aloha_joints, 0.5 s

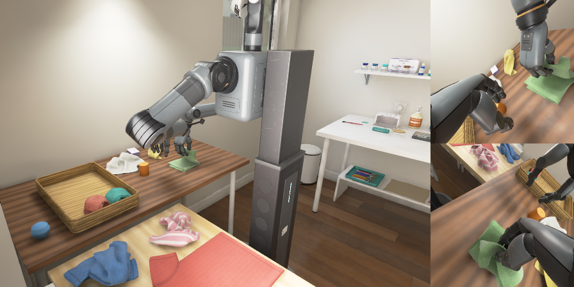R joints 38 31 -67 104 52 -73 -21, 427 6 815, 2 -35 -94, -6 93 -35, 6, tips 17 37 122, 25 59 124, 6 60 124, -13 55 121. L joints -2 67 -48 136 4 -56 62, 405 183 878, 1 0 -100, -98 22 -1, 44, tips 17 -17 124, 26 -77 125, 6 -77 125, -15 -77 121. Torso joints 722. Base. Camera -560 910 1378, 61 -70 -36, -75 -66 2
[-0.034, 1.177, -0.831, 2.376, 0.072, -0.980, 1.090, 0.45, 0.017, -0.017, 0.124, 0.026, -0.077, 0.125, 0.006, -0.077, 0.125, -0.015, -0.077, 0.121, 0.669, 0.536, -1.174, 1.807, 0.916, -1.265, -0.374, 0.07, 0.017, 0.037, 0.122, 0.025, 0.059, 0.124, 0.006, 0.060, 0.124, -0.013, 0.055, 0.121, 0.722, 0.000, 0.000, 0.000]

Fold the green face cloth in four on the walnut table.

[-0.034, 1.177, -0.831, 2.375, 0.073, -0.980, 1.089, 0.46, 0.017, -0.016, 0.124, 0.026, -0.077, 0.125, 0.006, -0.077, 0.125, -0.015, -0.078, 0.121, 0.717, 0.400, -1.250, 1.654, 0.863, -1.297, -0.327, 0.00, 0.018, 0.047, 0.119, 0.024, 0.054, 0.122, 0.006, 0.058, 0.123, -0.014, 0.056, 0.121, 0.722, 0.000, 0.000, 0.000]
